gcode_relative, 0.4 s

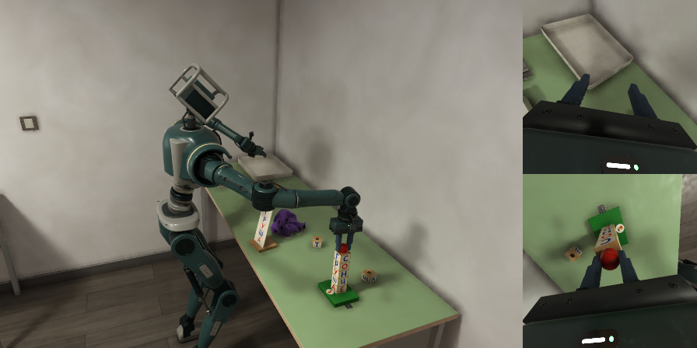R 448 -600 220, 0 0 -100, -99 13 0, 31. L 524 435 226, 62 53 -57, 66 -75 1, 70. Base. Camera -297 -1579 1013, 35 85 -39, 93 -38 2

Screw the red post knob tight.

T1 G91 G1 X0.0 Y0.1 Z-0.2 A0.0 B-0.2 C-51.0 S21.1
